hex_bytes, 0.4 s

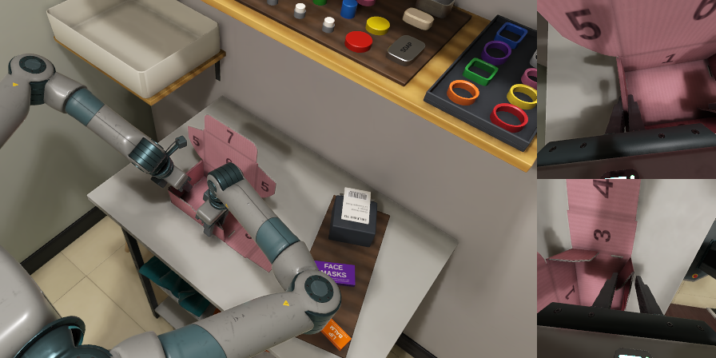R -91 1098 691, -15 98 14, -62 2 -78, 40. L -188 1117 842, 25 91 33, 78 1 -62, 8. Base. Camera 1142, 4 78 62, 100 -6 0

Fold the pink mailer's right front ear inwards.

6A282B8127F581969B7127FE8047FB800800800FF7800800800
